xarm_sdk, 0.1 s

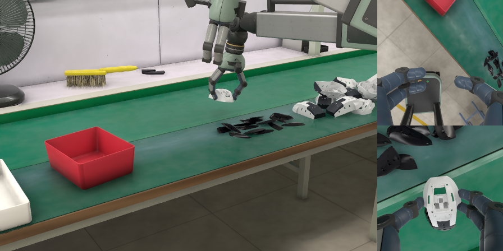R 622 -592 827, 17 1 -99, 89 44 16, 51, tips 0 -34 145, 12 36 146, -12 33 147. L 573 -77 1070, 17 -14 -98, -1 -99 14, 41, tips 0 30 130, 12 -29 130, -12 -29 130. Camera 409 918 1306, 20 -91 -36, -98 -22 -1
right.set_servo_cartesian([622.4, -592.0, 827.1, 171.0, 3.5, 115.7])
right.set_gripper_position(347)
right.move_thumb(0.0, -33.7, 144.8)
right.move_index(11.5, 36.5, 146.2)
right.move_middle(-11.5, 33.4, 146.6)
left.set_servo_cartesian([572.7, -77.0, 1069.8, 171.9, -9.7, 0.6])
left.set_gripper_position(279)
left.move_thumb(0.0, 29.8, 129.7)
left.move_index(11.5, -28.6, 130.4)
left.move_middle(-11.5, -28.6, 130.4)

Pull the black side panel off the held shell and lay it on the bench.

right.set_servo_cartesian([631.9, -560.2, 832.0, 168.4, -2.5, 105.1])
right.set_gripper_position(248)
right.move_thumb(0.0, -8.2, 137.1)
right.move_index(11.5, 14.1, 141.3)
right.move_middle(-11.5, 12.6, 141.6)
left.set_servo_cartesian([580.2, -105.4, 1044.3, 167.9, -14.2, 1.5])
left.set_gripper_position(278)
left.move_thumb(0.0, 29.6, 129.6)
left.move_index(11.5, -28.7, 130.7)
left.move_middle(-11.5, -28.7, 130.7)
